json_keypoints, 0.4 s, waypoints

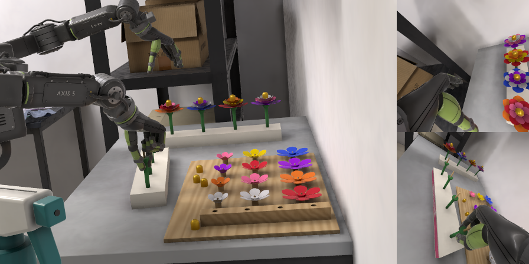R 260 -435 96, 2 1 -100, 96 28 2, 0, tips 16 35 125, 16 56 126, 7 44 67, -10 42 59, -22 40 54. L 646 37 236, 0 0 -100, -100 0 0, 96, tips 15 12 123, 21 -106 124, 4 -106 125, -13 -107 122, -28 -104 102. Base. Camera -398 -1589 482, 56 79 -24, 80 -59 -10
{"right": {"points": [257.7, -436.0, 215.9, 250.1, -437.4, 95.7, 269.5, -431.6, 96.1], "thumb": [15.5, 34.8, 124.7], "index": [16.2, 56.0, 125.9], "middle": [6.5, 44.1, 66.7], "ring": [-9.8, 42.0, 59.2], "little": [-21.6, 40.3, 53.6]}, "left": {"points": [645.9, 36.3, 355.7, 587.7, 36.5, 235.8, 703.7, 36.5, 235.6], "thumb": [15.1, 12.0, 123.1], "index": [21.1, -105.6, 124.2], "middle": [4.0, -106.2, 125.3], "ring": [-12.6, -106.9, 121.5], "little": [-28.2, -104.4, 102.2]}, "base": [0.0, 0.0, 0.000]}

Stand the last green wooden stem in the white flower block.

{"right": {"points": [257.8, -436.0, 217.9, 248.3, -437.9, 97.7, 271.4, -431.1, 98.2], "thumb": [15.4, 31.3, 124.8], "index": [16.0, 59.2, 125.9], "middle": [6.5, 44.0, 66.9], "ring": [-9.9, 42.1, 59.1], "little": [-21.1, 40.3, 54.4]}, "left": {"points": [646.5, 35.9, 356.2, 588.4, 36.0, 236.2, 704.4, 36.0, 236.1]}, "base": [0.1, 0.3, 0.000]}
